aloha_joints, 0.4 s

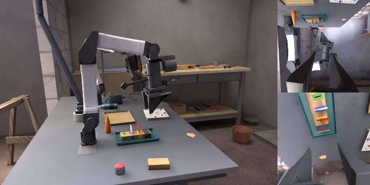R joints 2 1 100 72 90 -3, 321 -291 131, 11 1 -99, -10 100 0, 70. L joints 28 -14 115 27 38 -43, 313 34 228, 6 -93 -37, 98 -1 19, 41. Camera 176 -1145 404, 12 97 -23, 99 -13 -3
[0.491, -0.249, 1.999, 0.469, 0.664, -0.744, 0.55, 0.042, 0.019, 1.752, 1.256, 1.567, -0.054, 0.93]

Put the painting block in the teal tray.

done
